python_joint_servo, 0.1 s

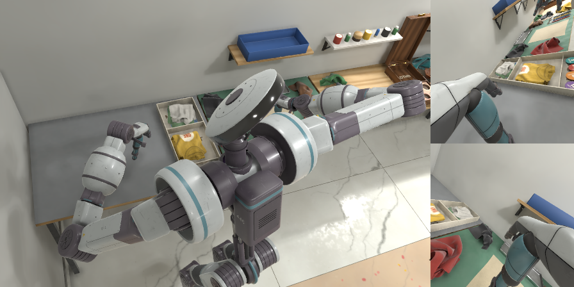R joints 67 110 -94 124 -35 -14 121, 435 -569 186, 31 2 -95, 95 6 31, 84, tips 21 -13 152, 21 127 154, 8 54 93. L joints 45 37 -40 117 51 -71 -2, 592 61 141, 1 -2 -100, -60 80 -2, 119, tips 21 13 151, 29 -125 155, 6 -130 154. Torso joints 522. Base. Camera -381 511 1531, 45 -42 -78, -58 -81 10
right.servo_j([1.175, 1.926, -1.634, 2.171, -0.613, -0.240, 2.107])
right.gripper.move(0.084)
right.move_thumb(0.021, -0.013, 0.152)
right.move_index(0.021, 0.127, 0.154)
right.move_middle(0.008, 0.054, 0.093)
left.servo_j([0.779, 0.654, -0.705, 2.042, 0.885, -1.233, -0.040])
left.gripper.move(0.119)
left.move_thumb(0.021, 0.013, 0.151)
left.move_index(0.029, -0.125, 0.155)
left.move_middle(0.006, -0.130, 0.154)
torso.move(0.522)
base.move(0.000, 0.000, 0.000)

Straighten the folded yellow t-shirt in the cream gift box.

finish()
